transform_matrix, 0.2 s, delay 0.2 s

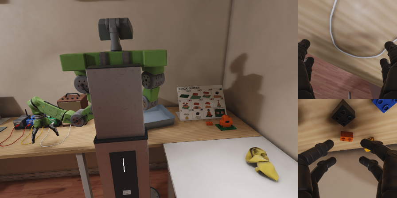R 592 113 75, 49 -11 -87, 20 98 -1, 46, tips 18 -31 147, 18 31 147, -18 30 146, -18 -30 146. L 155 568 63, 0 0 -100, 51 -86 0, 126, tips 18 74 147, 18 -74 147, -18 -74 147, -18 74 147. Base. Camera -912 -102 673, 94 -6 -33, -8 -100 -4
right matrix: -0.847 0.205 0.490 0.592 0.174 0.979 -0.108 0.113 -0.501 -0.006 -0.865 0.075; gripper: 0.046; thumb: 0.018 -0.031 0.147; index: 0.018 0.031 0.147; middle: -0.018 0.030 0.146; ring: -0.018 -0.030 0.146
left matrix: 0.860 0.510 -0.004 0.155 0.510 -0.860 0.000 0.568 -0.003 -0.002 -1.000 0.063; gripper: 0.126; thumb: 0.018 0.074 0.147; index: 0.018 -0.074 0.147; middle: -0.018 -0.074 0.147; ring: -0.018 0.074 0.147
base: 0.000 0.000 0.000

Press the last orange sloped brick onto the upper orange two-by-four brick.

right matrix: -0.857 0.224 0.463 0.597 0.198 0.975 -0.105 0.111 -0.475 0.002 -0.880 0.073
